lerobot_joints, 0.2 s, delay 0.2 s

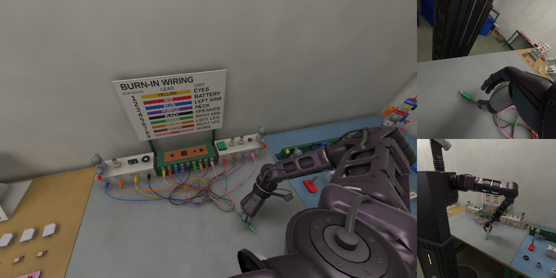R joints 69 80 -125 109 -61 39 78, 216 -280 73, -11 -2 -99, -19 98 0, 21, tips 12 23 104, 20 56 106, 6 56 105, -9 33 56, -18 33 50. Torso joints 751. Base. Head -28 46. Camera 121 -42 713, 61 -33 -72, -47 -88 0
{"j1.pos": 68.8, "j2.pos": 79.7, "j3.pos": -125.4, "j4.pos": 109.0, "j5.pos": -60.6, "j6.pos": 38.7, "j7.pos": 78.2, "grip.pos": 26, "thumb_x.pos": 12.3, "thumb_y.pos": 22.7, "thumb_z.pos": 104.2, "index_x.pos": 19.8, "index_y.pos": 55.7, "index_z.pos": 105.5, "middle_x.pos": 5.6, "middle_y.pos": 56.1, "middle_z.pos": 105.0, "ring_x.pos": -8.5, "ring_y.pos": 33.4, "ring_z.pos": 55.5, "little_x.pos": -18.0, "little_y.pos": 32.8, "little_z.pos": 49.6, "t1.pos": 751.1, "forward.pos": 0.0, "left.pos": 0.0, "turn_left.pos": 0.0, "pan.pos": -28.4, "tilt.pos": 46.1}

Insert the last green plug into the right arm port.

{"j1.pos": 57.4, "j2.pos": 72.6, "j3.pos": -124.6, "j4.pos": 101.4, "j5.pos": -52.4, "j6.pos": 29.9, "j7.pos": 67.7, "grip.pos": 31, "thumb_x.pos": 12.4, "thumb_y.pos": 20.3, "thumb_z.pos": 104.2, "index_x.pos": 19.8, "index_y.pos": 58.1, "index_z.pos": 105.5, "middle_x.pos": 5.5, "middle_y.pos": 58.4, "middle_z.pos": 105.0, "ring_x.pos": -8.6, "ring_y.pos": 33.4, "ring_z.pos": 55.6, "little_x.pos": -17.7, "little_y.pos": 32.9, "little_z.pos": 49.6, "t1.pos": 751.2, "forward.pos": 0.0, "left.pos": 0.0, "turn_left.pos": 0.0, "pan.pos": -28.4, "tilt.pos": 46.1}
